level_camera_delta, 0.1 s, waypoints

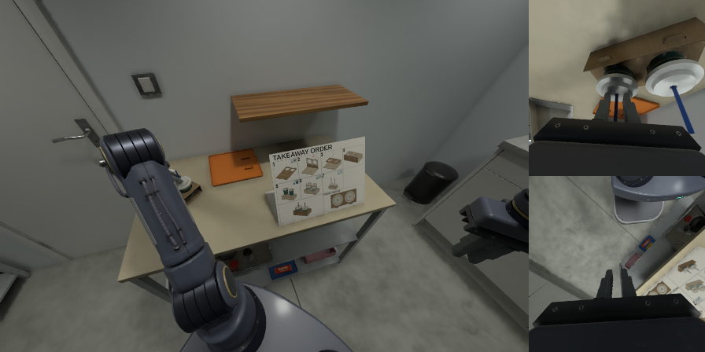R 394 346 137, 0 100 0, -87 0 49, 14. L -378 554 540, 44 84 32, -59 0 81, 22. Base. Camera 664, 0 70 71, 100 0 0

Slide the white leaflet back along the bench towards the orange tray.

R500500500 L490459492500500500500 B500500500
